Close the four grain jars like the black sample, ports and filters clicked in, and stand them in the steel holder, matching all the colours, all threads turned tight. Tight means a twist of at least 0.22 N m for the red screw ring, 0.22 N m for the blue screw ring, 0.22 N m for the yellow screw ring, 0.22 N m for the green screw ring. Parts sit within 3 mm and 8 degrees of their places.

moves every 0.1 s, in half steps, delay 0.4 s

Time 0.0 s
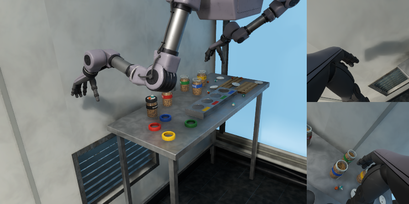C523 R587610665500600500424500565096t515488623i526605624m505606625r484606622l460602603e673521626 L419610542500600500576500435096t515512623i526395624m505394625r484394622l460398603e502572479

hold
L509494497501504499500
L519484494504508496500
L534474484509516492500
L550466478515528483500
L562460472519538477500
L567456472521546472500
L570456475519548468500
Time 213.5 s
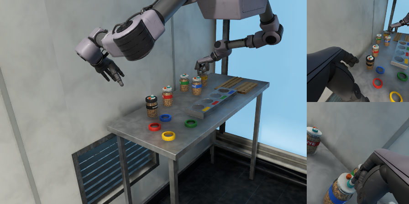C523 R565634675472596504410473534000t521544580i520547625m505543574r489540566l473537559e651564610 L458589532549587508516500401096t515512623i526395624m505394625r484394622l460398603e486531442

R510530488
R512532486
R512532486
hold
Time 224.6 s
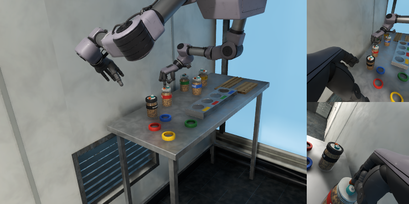C523 R507636636473595486410470470000t521544580i520548625m505543574r489540566l473537559e595578596 L458589533549587508516500401096t515512623i526395624m505394625r484394622l460398603e486531442

R509464513
R533468529i500501501
R558474547i500502501
R573482560501508499500
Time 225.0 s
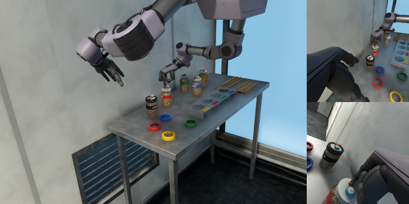C523 R507633636476596485409472469000t521544580i520545624m505543574r489540566l473537559e594578596 L458589532549587508516500401096t515512623i526395624m505394625r484394622l460398603e485531442

R575490559500518497500
R561496544502538496500
R544500533503556492500
R535502522502566490500
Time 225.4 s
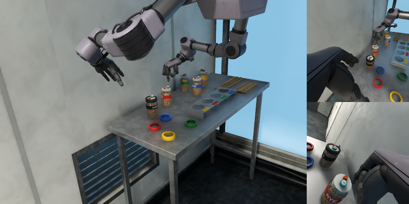C523 R517627645476596487408473471000t521544580i520547624m505543574r489540566l473537559e604578602 L458589533549587508516500401096t515512623i526395624m505394625r484394622l460398603e486531442

R529500522502566490500
R528500524502566490500
R526500522502568490500
R525502521499568490500
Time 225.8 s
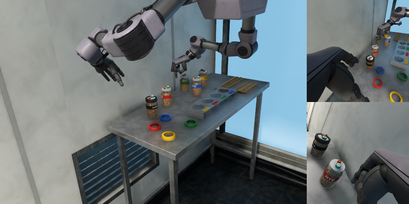C523 R528627653478597495402478504000t521544580i520547625m505543574r489540566l473537559e616578597 L458589532549587508516500401096t515512623i526395624m505394625r484394622l460398603e486531442

R525502521499568490500
R525502521497566491500
R525502521496566490500
R525502523495566491500
